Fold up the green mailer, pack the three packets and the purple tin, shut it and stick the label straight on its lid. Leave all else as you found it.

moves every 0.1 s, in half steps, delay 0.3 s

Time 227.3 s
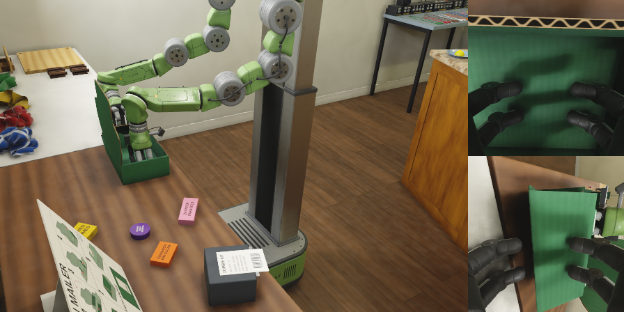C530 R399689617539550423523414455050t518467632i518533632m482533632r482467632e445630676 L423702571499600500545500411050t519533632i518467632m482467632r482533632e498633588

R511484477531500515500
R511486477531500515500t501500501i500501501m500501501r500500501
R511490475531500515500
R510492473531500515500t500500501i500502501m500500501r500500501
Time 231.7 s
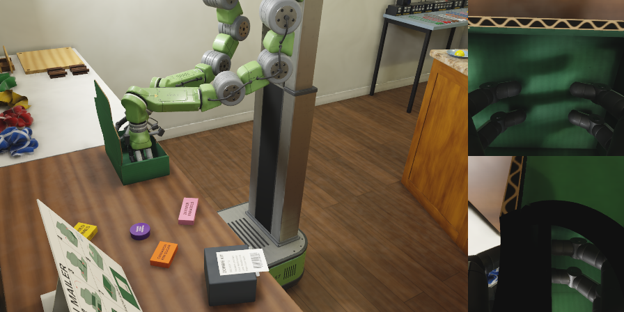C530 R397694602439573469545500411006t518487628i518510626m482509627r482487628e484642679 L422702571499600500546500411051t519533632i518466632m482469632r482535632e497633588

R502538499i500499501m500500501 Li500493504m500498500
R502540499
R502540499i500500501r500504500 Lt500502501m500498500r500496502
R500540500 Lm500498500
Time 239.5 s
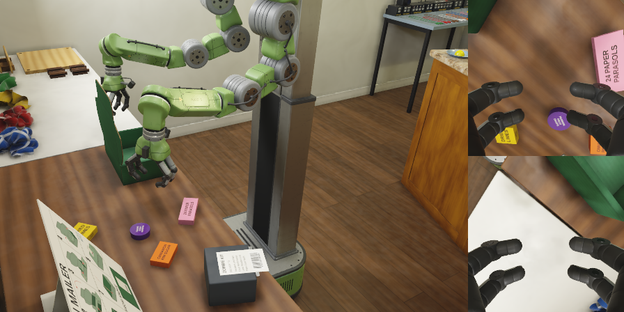C530 R388677628496599488466487407050t518467631i518533632m482533632r482467632e463626657 L442676510489599504593512465049t518533632i518467632m482467632r482533632e506625556

hold
hold
Lt500502502i500498502m500498502r500503502
Lt500512510i500488510m500488510r500512510
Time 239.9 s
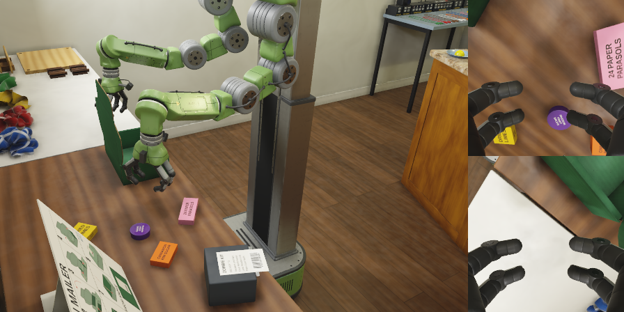C530 R388677626496599489466488407050t518467631i518533632m482533632r482467632e463626657 L442677508489599505593512465049t518533632i518467632m482467632r482533632e507625556

Lt500522514i500473515m500473515r500527515
Lt500530511i500466511m500466511r500534511
Lt500527504i500478505m500478505r500522505
Lt500518500i500486500m500486500r500514500
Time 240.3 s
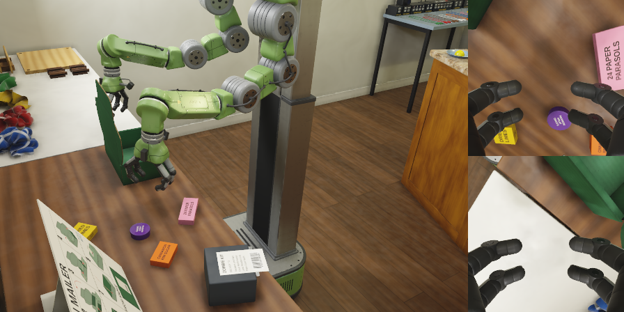C530 R388677627496599489466488407050t518467631i518533632m482533632r482467632e463626657 L442677509489599505593512465066t518541639i518459639m482459639r482541639e507625556

L501498502
hold
hold
Rt500498503i500502502m500503503r500498502
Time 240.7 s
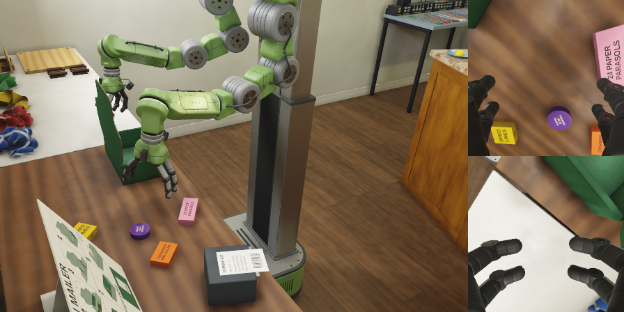C530 R388677627496599489466488407050t518467631i518533632m482533632r482467632e463626657 L442677509489599505593512465126t518571647i518429647m482429647r482571647e507625556

Rt500489510i500512509m500512510r500488509
Rt500474515i500527515m500527515r500474515
Rt501465511i500534511m500534511r500466511
Rt501476505i500522505m500522505r500478505
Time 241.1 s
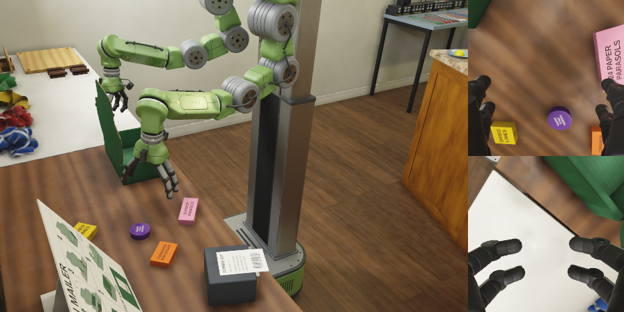C530 R388677627496599489466488407053t518466634i518534634m482535634r482465634e463626657 L442677509489599505593512465126t518574646i518426647m482426647r482574646e506625556

Rt500486500i500514500m500514500r500486500
Rt500494499
Rt500497499
Rt500500499i500499500m500499500r500501500 Lt500499500i500501500m500501500r500499500
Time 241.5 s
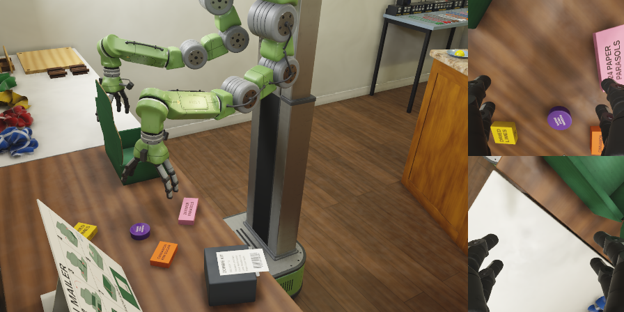C530 R388677627496599489466488407123t519430648i518569647m482569647r482431647e463626657 L442677509489599505593512465126t518574646i518426647m482426647r482574646e506625556

R501496502499502498500t500509500i500493500m500493500r500507500 L506498501t500493500i500506500m500506500r500493500
R502494503496504495500t500513500i500488500m500488500r500512500 L511500502500498500500t500488500i500512500m500512500r500488500
R502490506491506491500t500511500i500489500m500489500r500511500 L516502501499494498500t500489500i500511500m500511500r500488500
R500488507490506490500t500507500i500489500m500490500r500511500 L520502500500494497500t500491500i500511500m500510500r500488500
